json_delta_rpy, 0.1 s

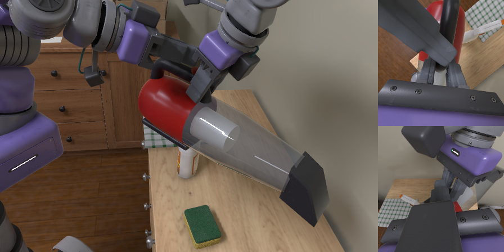R 412 292 456, 52 76 -39, 83 -56 0, 0. L 433 300 396, -42 3 -91, 7 100 0, 25. Camera 677 -98 676, -44 66 -61, 80 59 6

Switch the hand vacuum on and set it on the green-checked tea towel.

{"right": {"position": {"x": -4.2, "y": -6.0, "z": 3.1}}, "left": {"grip": 0.00}}
